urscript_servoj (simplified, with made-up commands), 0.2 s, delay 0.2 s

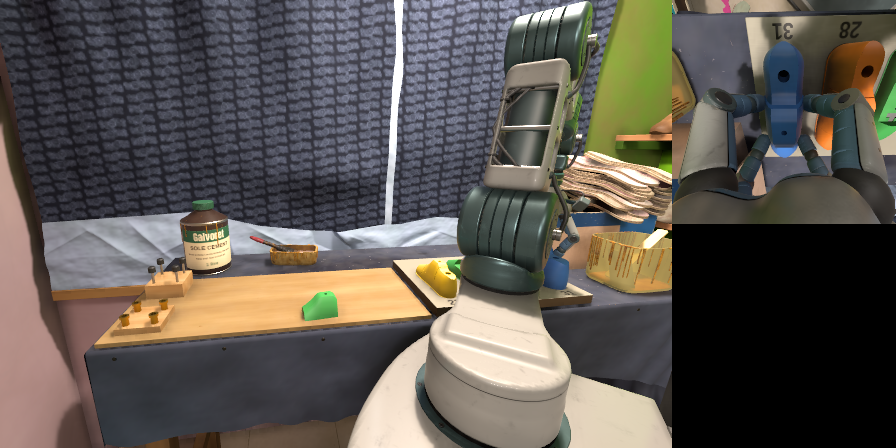R joints 86 13 9 112 -2 58 -93, 19 -505 78, 2 -1 -100, 100 -9 2, 65, tips 0 -43 157, 43 0 157, 0 41 157, -41 0 157. Torso joints 446. Base. Camera 55 339 324, 51 -82 -25, -85 -53 1
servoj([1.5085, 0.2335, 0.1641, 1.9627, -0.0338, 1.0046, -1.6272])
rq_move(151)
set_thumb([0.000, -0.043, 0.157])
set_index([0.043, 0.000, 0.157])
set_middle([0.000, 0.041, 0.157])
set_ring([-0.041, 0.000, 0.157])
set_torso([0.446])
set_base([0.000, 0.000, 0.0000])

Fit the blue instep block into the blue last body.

servoj([1.5054, 0.2320, 0.1864, 1.9765, -0.0319, 0.9690, -1.6334])
rq_move(175)
set_thumb([0.000, -0.030, 0.153])
set_index([0.022, 0.003, 0.151])
set_middle([-0.002, 0.020, 0.150])
set_ring([-0.021, 0.003, 0.151])
set_base([0.000, 0.000, -0.0002])
